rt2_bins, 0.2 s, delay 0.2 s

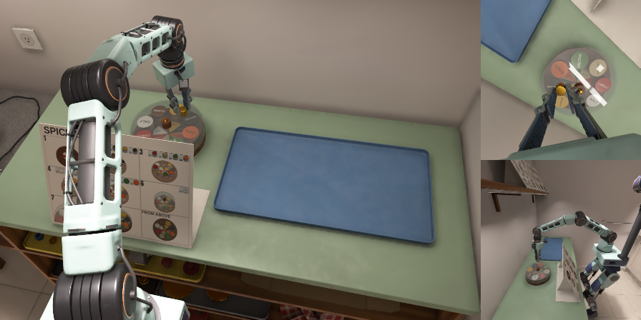R 690 101 147, 6 6 -100, -78 62 -2, 25. Base. Camera -153 -319 1043, 59 18 -79, 22 -97 -6

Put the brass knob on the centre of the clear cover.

0 125 140 126 127 128 138 255 128 128 128
